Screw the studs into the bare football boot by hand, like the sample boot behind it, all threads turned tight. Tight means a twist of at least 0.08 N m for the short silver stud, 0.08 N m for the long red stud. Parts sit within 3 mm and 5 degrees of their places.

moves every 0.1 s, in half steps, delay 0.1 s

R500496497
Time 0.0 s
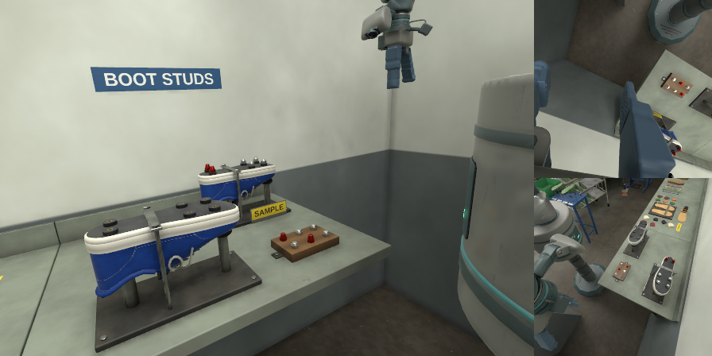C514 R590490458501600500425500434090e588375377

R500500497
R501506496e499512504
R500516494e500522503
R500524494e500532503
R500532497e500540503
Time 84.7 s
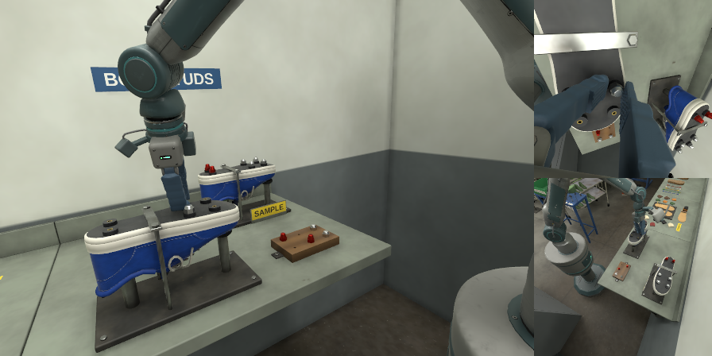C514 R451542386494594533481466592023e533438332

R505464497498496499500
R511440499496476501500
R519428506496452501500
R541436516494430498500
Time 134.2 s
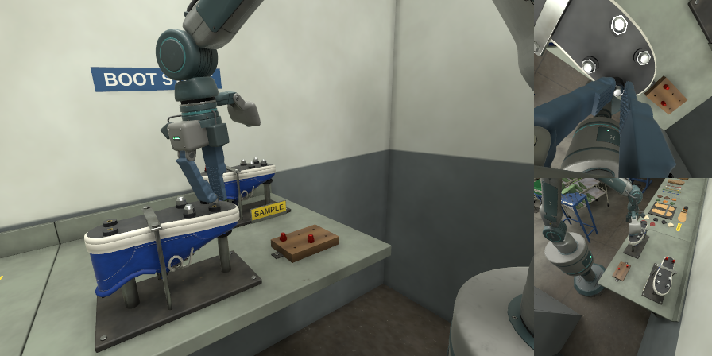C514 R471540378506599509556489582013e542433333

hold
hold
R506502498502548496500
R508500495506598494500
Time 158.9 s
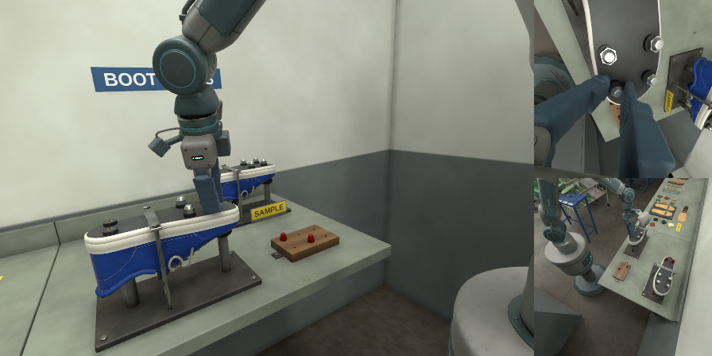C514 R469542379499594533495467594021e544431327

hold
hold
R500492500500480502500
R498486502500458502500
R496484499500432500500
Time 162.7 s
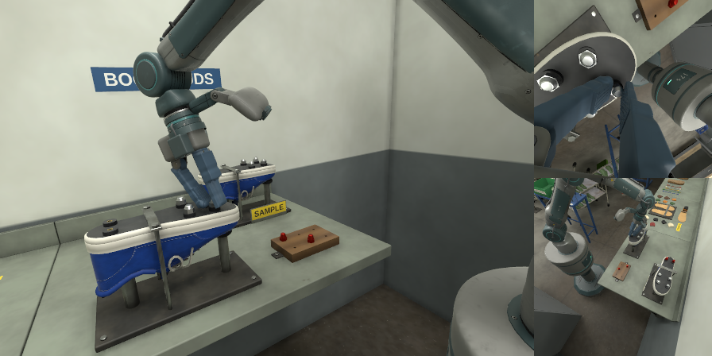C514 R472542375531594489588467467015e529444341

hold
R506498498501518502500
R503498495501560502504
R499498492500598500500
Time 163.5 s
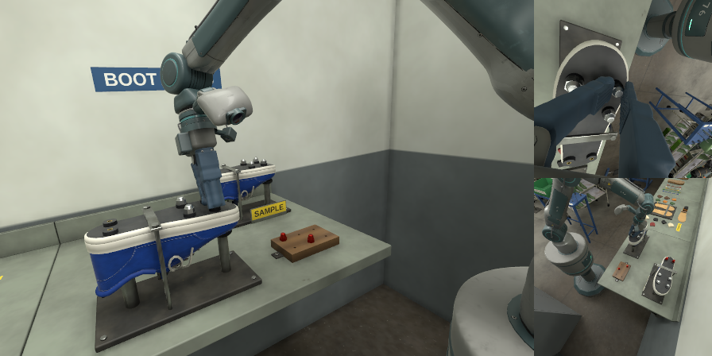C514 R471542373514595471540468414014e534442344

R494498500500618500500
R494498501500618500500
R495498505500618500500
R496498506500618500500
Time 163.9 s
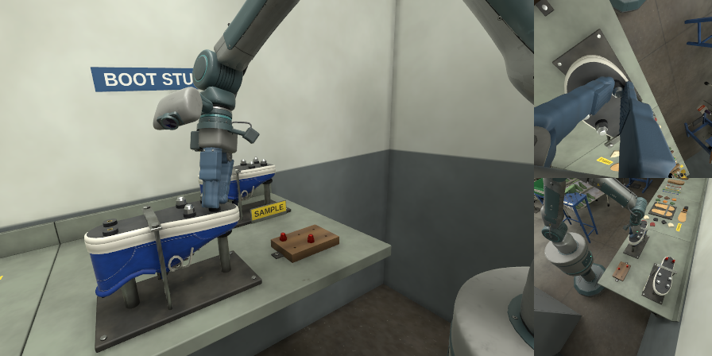C514 R468542373488595471464468412014e543436342

R497498507500618500500
R500498508500616500500
R501498508500608500500
R503498508500600500500
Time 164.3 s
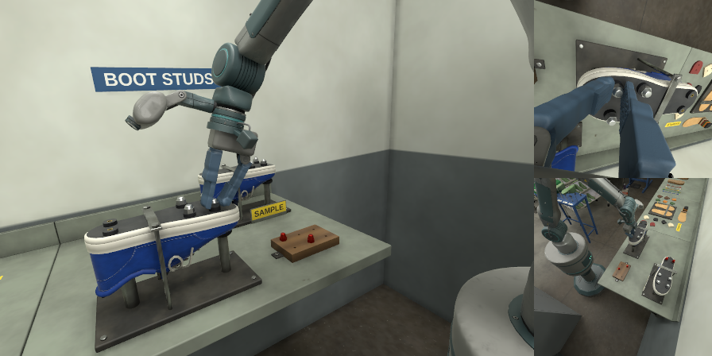C514 R467542375470595490411468467014e551430335

R504498507500594500500
R506498506500588500500
R507498505500584500500
R508498506501584502500
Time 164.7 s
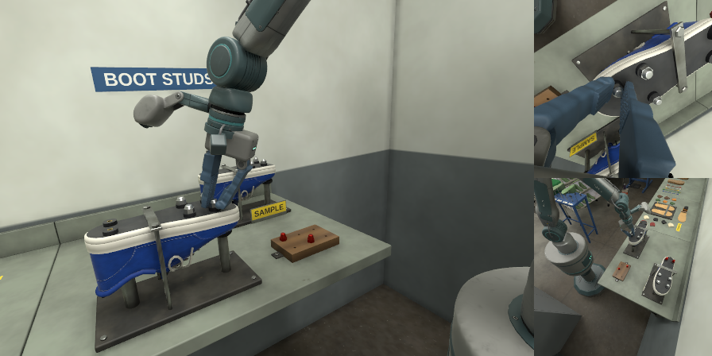C514 R467542377470595511410468529014e554428329

R509498505499584503500
R509498504498582501500
R508498504498578501500
R509498502500568500500
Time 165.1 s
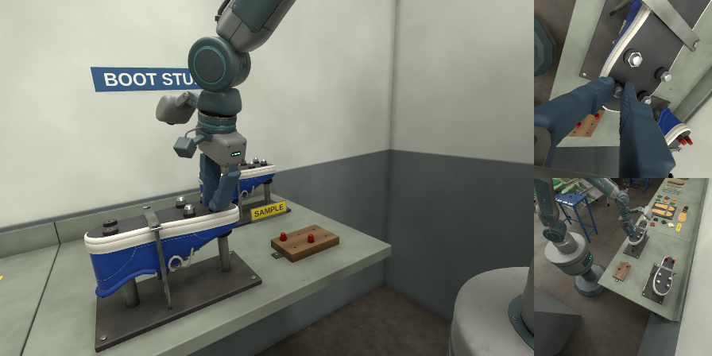C514 R468542378480594526441467574014e551428327

R507498500500554500500
R506498501500538500500
R504498500500522500500
hold
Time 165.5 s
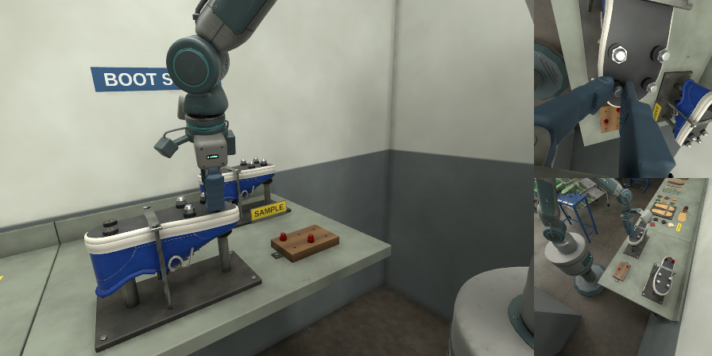C514 R469542379492594532474467591015e547429327

hold
R503498499499502502510
R503498499499502502507
hold
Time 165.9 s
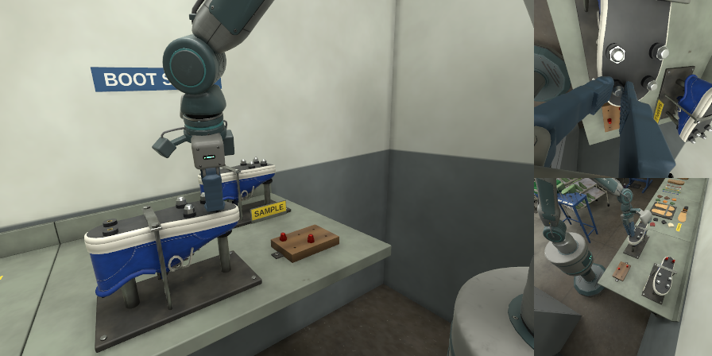C514 R469542379493594533477467591015e547430326

hold
hold
R503486499
R503466499498498499500
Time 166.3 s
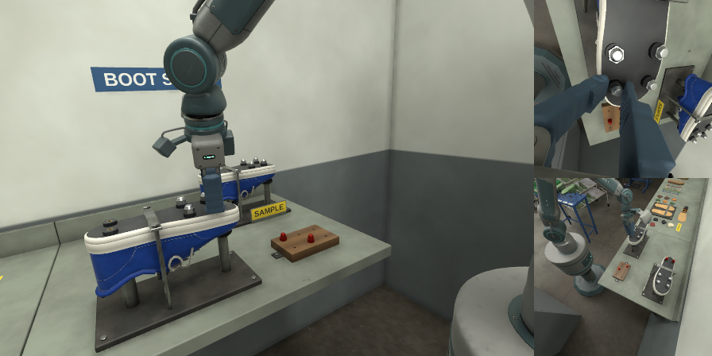C514 R469542379493594533478467592022e547429326

R506442500498480499500
R513426506496458499500
R533434521494440498500
R554454535495428497500
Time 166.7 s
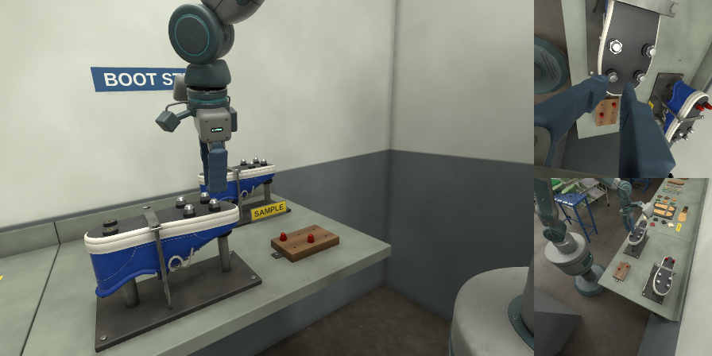C514 R470530379488595529460469586022e553427325

R570480543495422497500
R576506546495420496500
R578532545496420496500
R580552544497418495500
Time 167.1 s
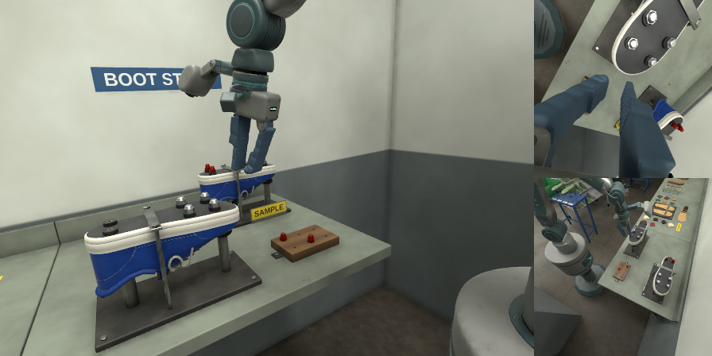C514 R484528388478596515420474554022e564424326

R580560542498416492500
R582570542499412492500
R583580542501406492500
R583588542502402492500
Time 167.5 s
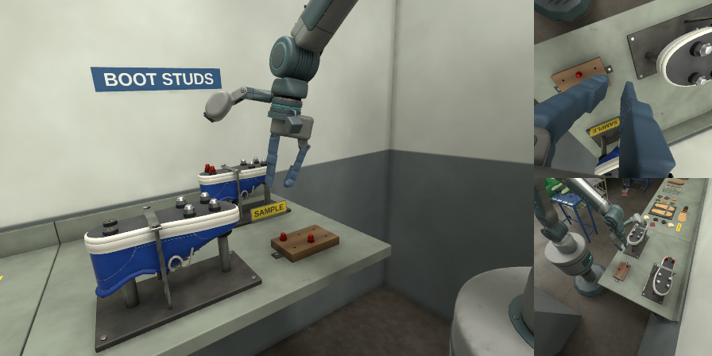C514 R500542397478598500402478499022e565425335

R577590539503400490500
R568588530505404491500
R556580523505408491500
R541566516505428494500
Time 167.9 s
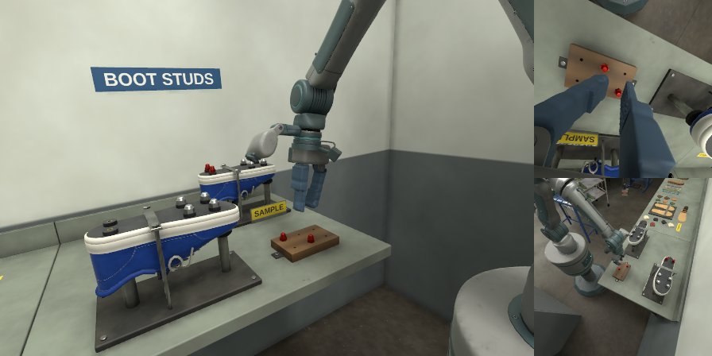C514 R515561405487599490425484437022e561432350

R522550509504456496500
R512532503502482499500
R504514499
hold
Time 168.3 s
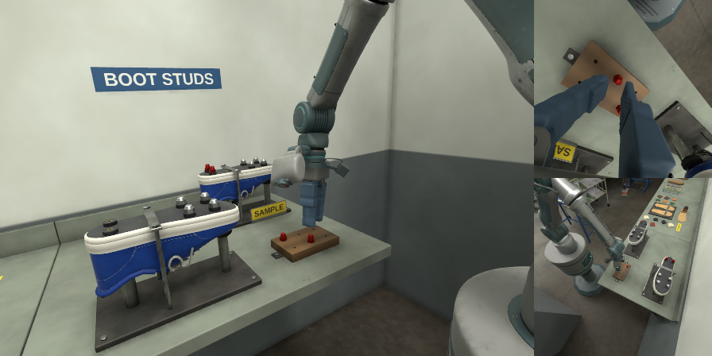C514 R520570407492599488445486418022e558437358

R501496497502500499500
R501496497
hold
R497512495
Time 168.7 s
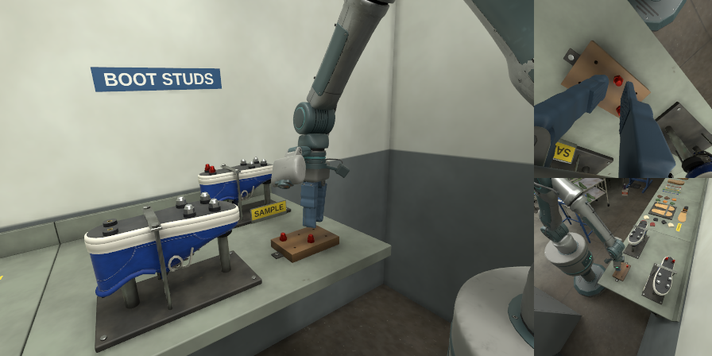C514 R520570406493599489445487418022e558437358

R494536490
R494548490
R498540494
R502526499
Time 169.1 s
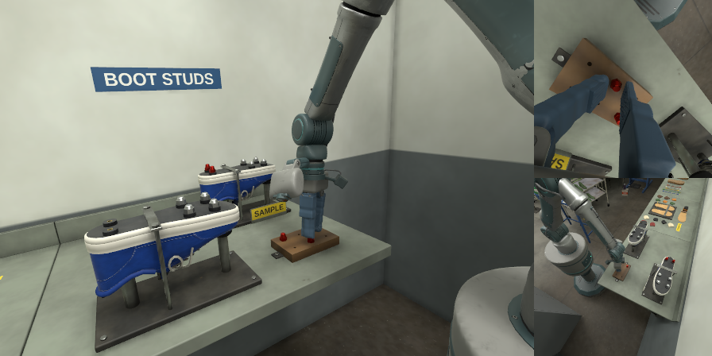C514 R518578405493599488445486418022e555440361

R502518499
R502512499
hold
hold
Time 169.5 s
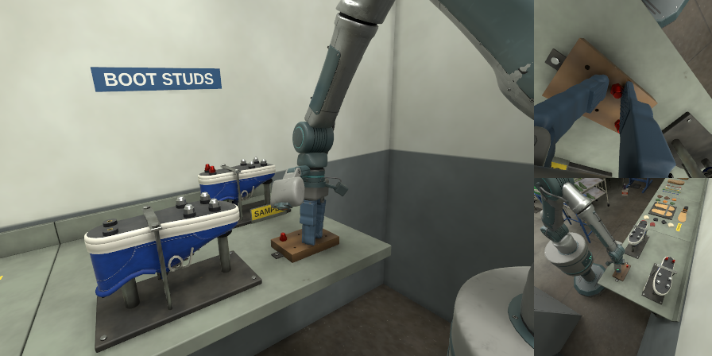C514 R519581405493599489445486418022e554442364

R502502499500500500487
hold
hold
hold
hold
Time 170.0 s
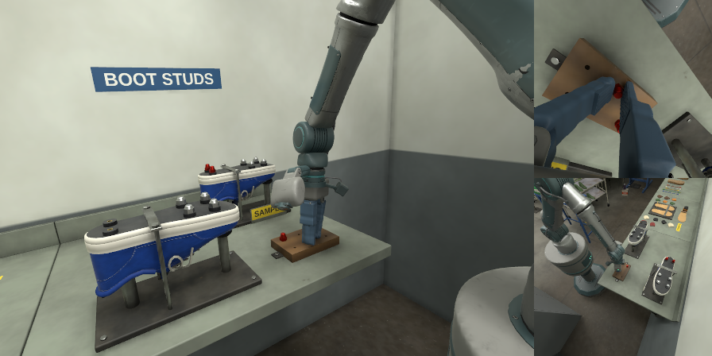C514 R519581405492599489445486417013e554442364

hold
R502492499
R502474499
R499448498500488500500
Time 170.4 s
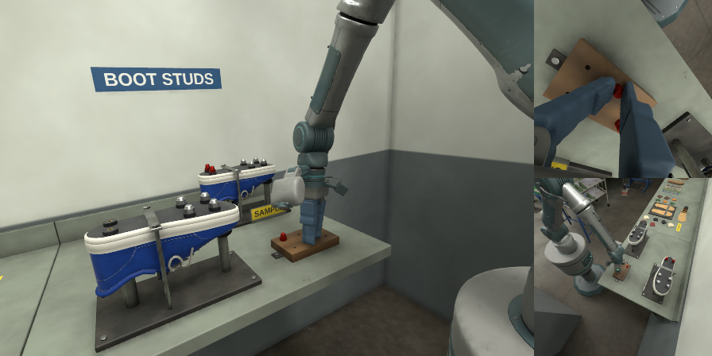C514 R519580406493599488445486418013e554442364

R498424494500466500500
R491404489500442500500
R480388483500420500500
R464382477499408498500
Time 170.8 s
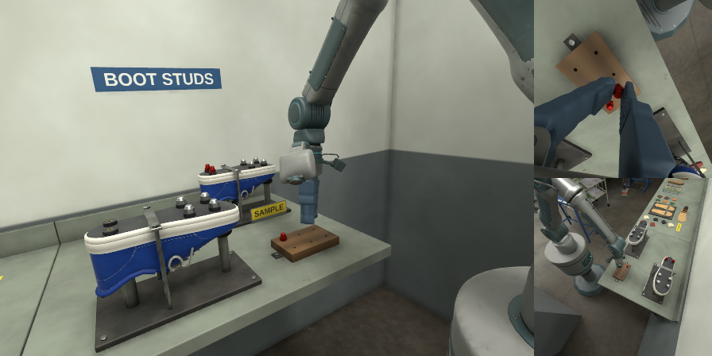C514 R518564404496599487471487405013e557436356

R447384470500402498500
R429394462498402498500
R415406457498402500500
R404420453498402499500
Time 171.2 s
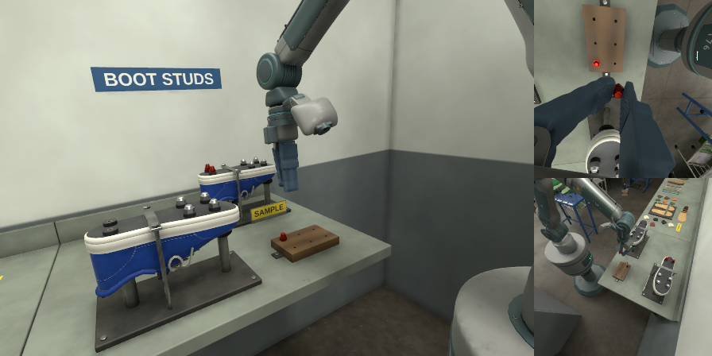C514 R506542398506599487537486408013e557431345

R395434450500402500500
R389446447500402500500
R384456448500402500500
R382468448498404501500
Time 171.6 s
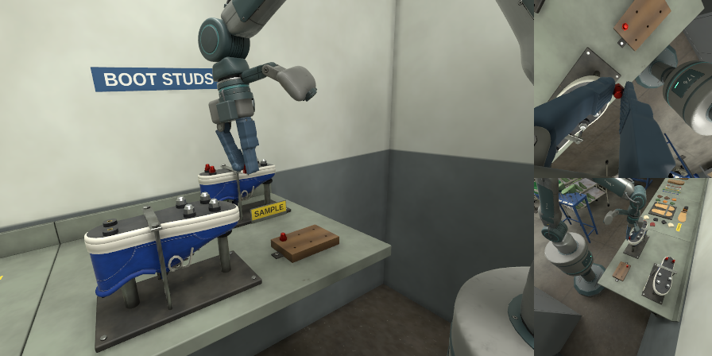C514 R485529389514599494587485454013e549432340

R378476446498404501500
R377484447500404502500
R375490447500402502500
R376498447500402502500
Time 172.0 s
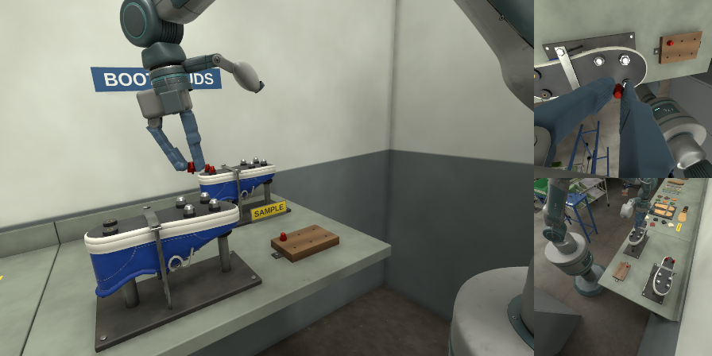C514 R459525378516599503597484520013e535438336

R378504449499404502500
R388510455501406503500
R403514461500410503500
R427518469500430503500
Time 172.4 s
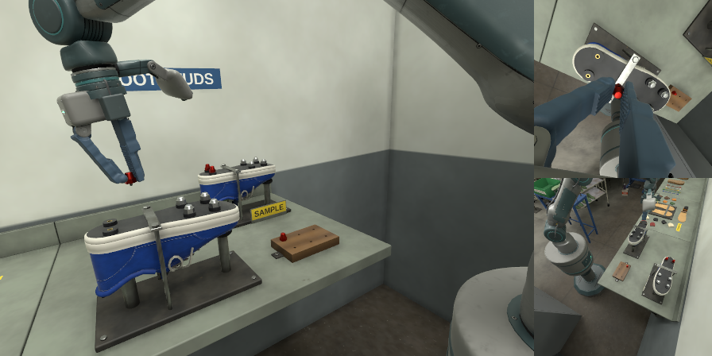C514 R435526368511599512562484577013e519449332

R450520478499460503500
R471516487499484503500
R489508496
R500500500499498503500
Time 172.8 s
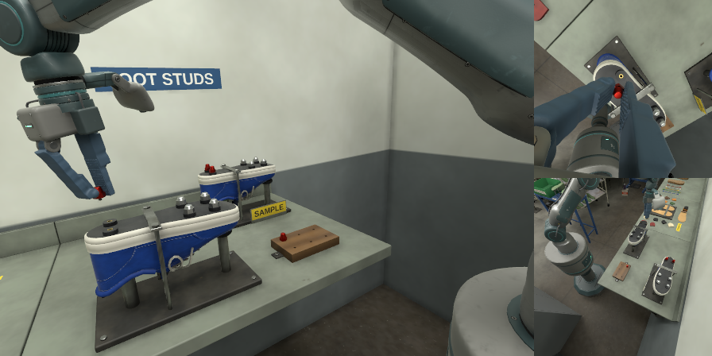C514 R425530364507599514540484590013e512456330

hold
hold
R504518511
R504538522
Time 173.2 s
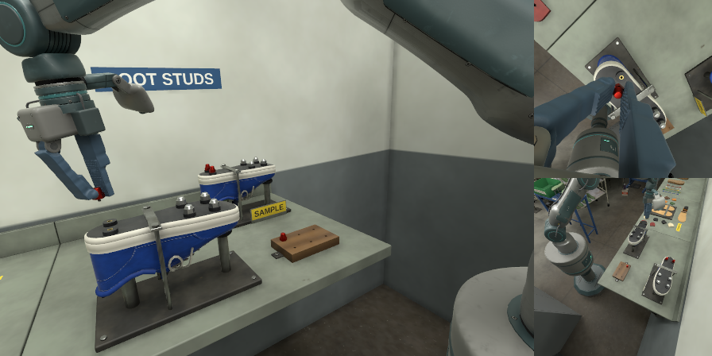C514 R425530364506599514539485591013e512455330

R506546519498502501500
R503534507
R504520498
R504514498
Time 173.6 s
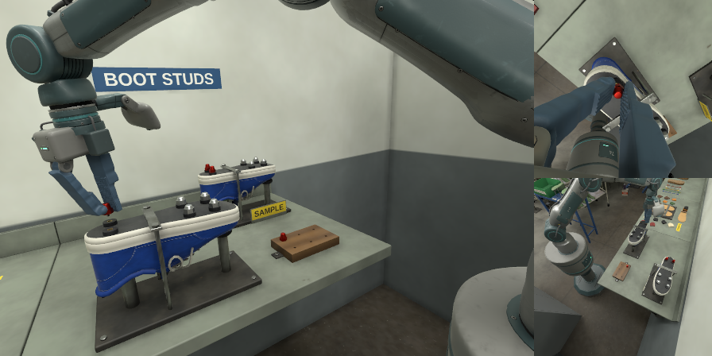C514 R425539367506599513540486590013e511457332

R504512498
R503508501
R502504499
hold
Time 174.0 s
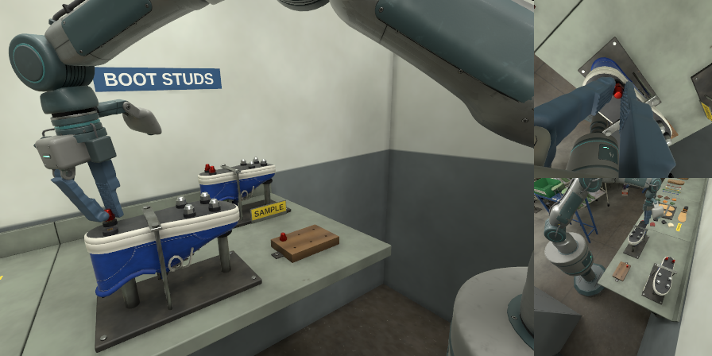C514 R425541367506599513540486590013e510458332

hold
R506500498500548500500
R508500494500598500500
R510500493500624500500
R508500491500626500500
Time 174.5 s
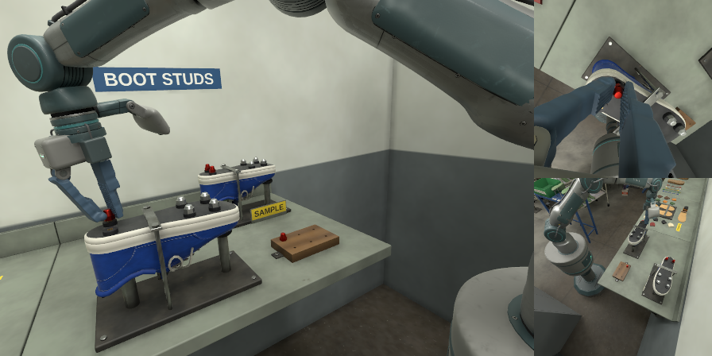C514 R426541367510599511567486573013e509460333

R506500489500628500500
R503500488500628500500
R502500490500628500500
R500500490500626500500
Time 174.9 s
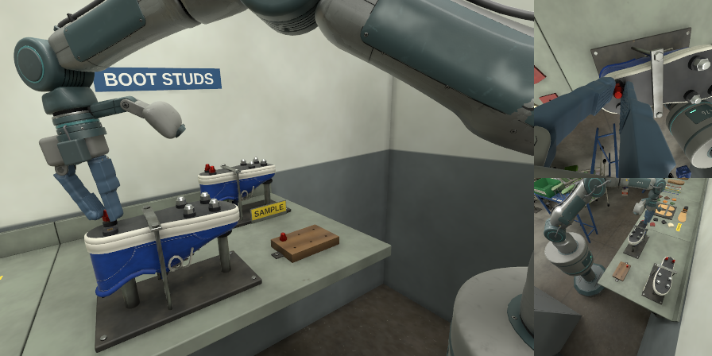C514 R427541365514599500599486494013e507464336

R497500490500626500500
R495500491500626500500
R495500494498628501500
R494500495499628502500
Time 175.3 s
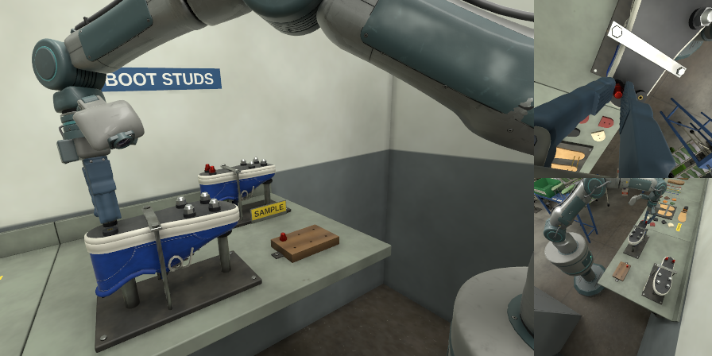C514 R426541363509599490557487419013e508463338

R492500499499628502500
R492500500500626500500
R494500502500626500500
R495500503501626502500
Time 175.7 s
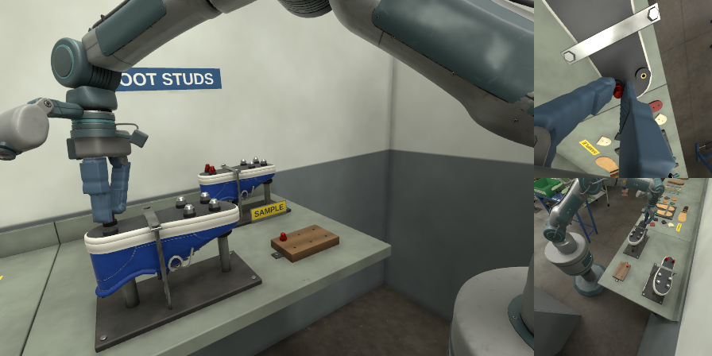C514 R424541363497599487472487405013e513458338

R496500505501626502500
R498500507500624500500
R500500507500624500500
R501500507502626501500
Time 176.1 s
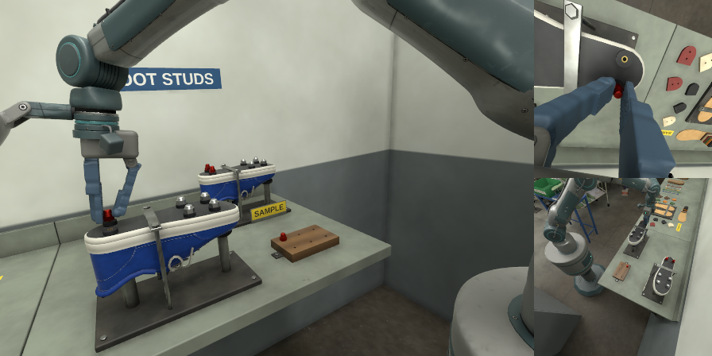C514 R422541364488599495408487462013e516453336

R502500509502626500500
R506500508500626500500
R508500506500626500500
R510500506500626500500
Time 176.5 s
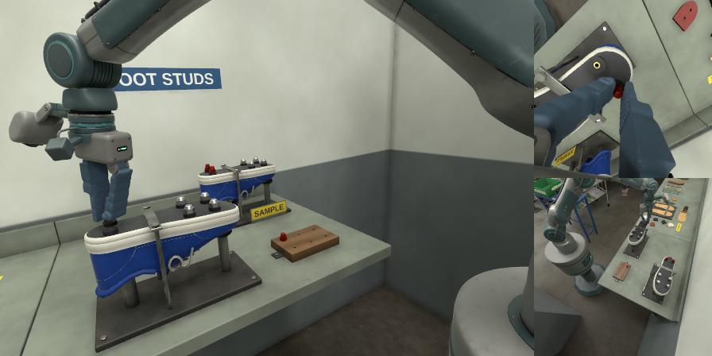C514 R422541366488599507413486547013e517451333

R511500504502624499500
R510500503501616498500
R508500502502576501500
R504500499502532500500
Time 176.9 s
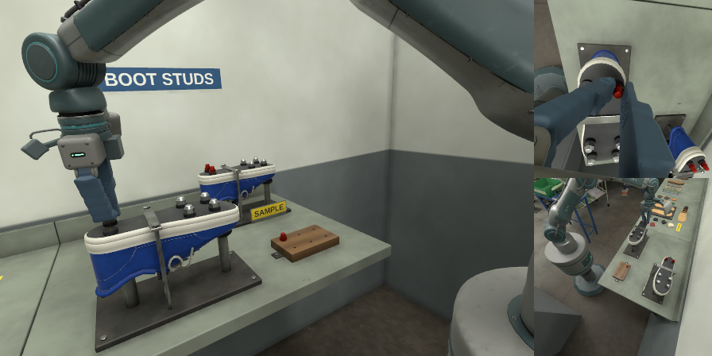C514 R424541367498599514480486597013e514454332

hold
hold
R502500498500498500510
R502500498500498500507
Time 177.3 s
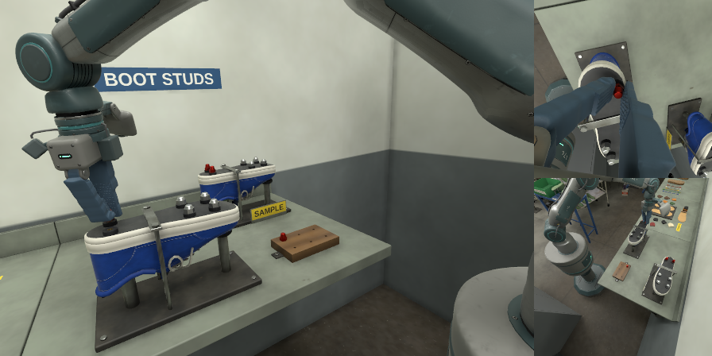C514 R424541367500599515494485599013e513455331

hold
hold
hold
hold
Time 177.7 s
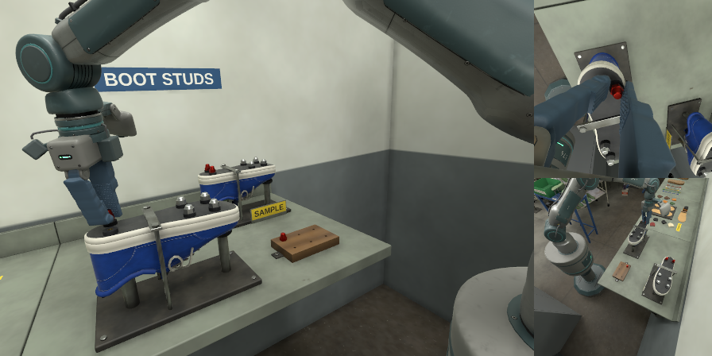C514 R424541367500599515494485599020e513455331

R504496498498496500500
R502490500498480500500
R500484500500456500500
R496480499500422500500
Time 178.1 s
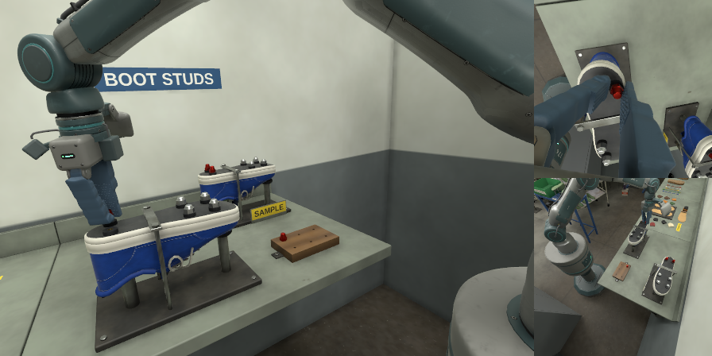C514 R424541367499599514485486598020e513455332

R495484497500394500500
R493492495500378500500
R496494492499374502500
R499496490499374501500
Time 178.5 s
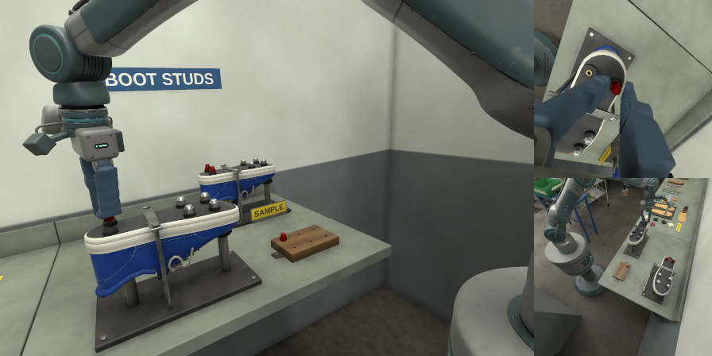C514 R422539366490599510422486561020e516452332

R500496488498376501500
R502498487498376501500
R503498488498374500500
R507498491498374500500
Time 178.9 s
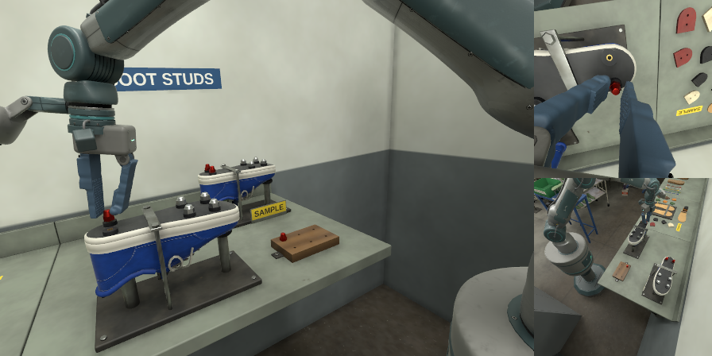C514 R422539364487599498403487479020e517451334

R510496491500374500500
R513496492500376500500
R513498493499376499500
R514498496497376499500
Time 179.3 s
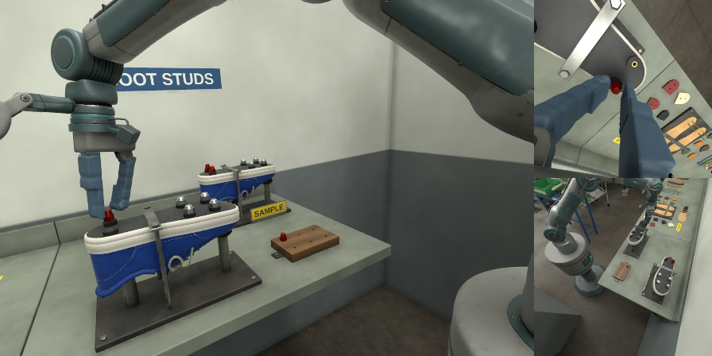C514 R423539362494599489455487411020e515455337

R515498499497374499500
R516496500500374500500
R516498502500374500500
R513496505500376500500
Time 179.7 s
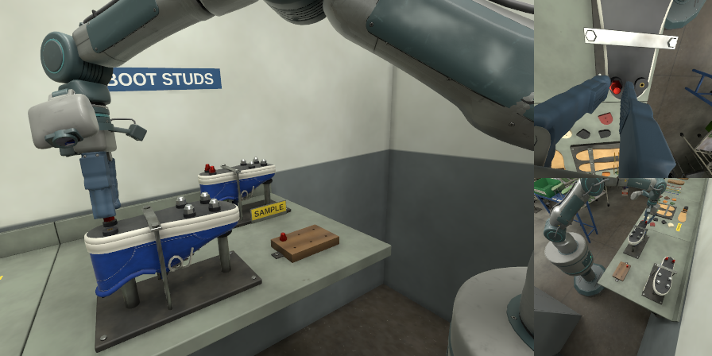C514 R425539362505599488541487410020e510460338

R511498509501376498500
R510498510501376499500
R506498510500376500500
R506500511500376500500
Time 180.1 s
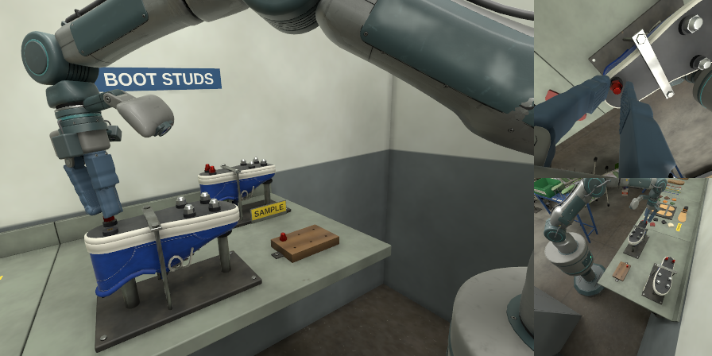C514 R427539364513599497596486474020e508463337

R503504512502380500500
R501508508502404500500
R499508504502436501500
R499506502500468500500
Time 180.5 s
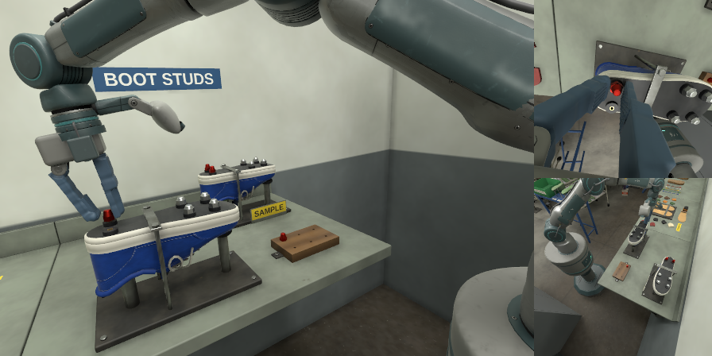C514 R427540366513599507587486547020e508461334

hold
hold
R503498500
R503498500502500501489
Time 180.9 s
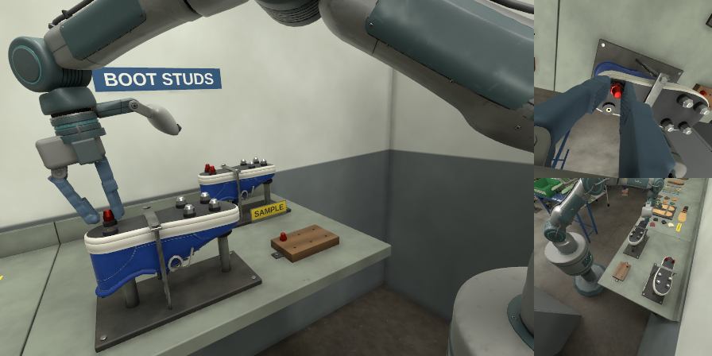C514 R426541366512599508582485555020e508461334

hold
hold
hold
R504496498500508500500
